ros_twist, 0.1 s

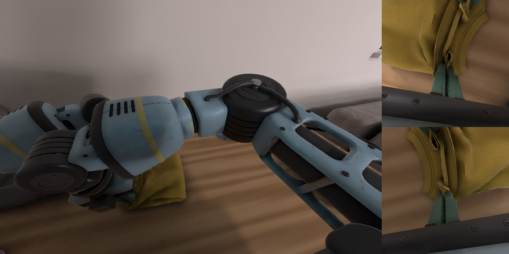R 433 96 803, 11 -17 -98, -6 -98 16, 4. L 547 86 802, -10 -17 -98, 3 98 -17, 4. Base. Head -16 38. Camera 243 -23 1166, 76 -21 -62, -27 -96 0

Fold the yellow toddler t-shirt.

right_twist: {linear: {x: 0.002, y: 0.006, z: 0.000}, angular: {x: 0.06, y: 0.03, z: 0.00}}
right_gripper: {position: 0.014}
left_twist: {linear: {x: 0.001, y: 0.007, z: -0.002}, angular: {x: 0.00, y: 0.00, z: 0.00}}
left_gripper: {position: 0.019}
cmd_vel: {linear: {x: 0.000, y: 0.000}, angular: {z: 0.00}}
head: {pan: 0.00, tilt: 0.00}
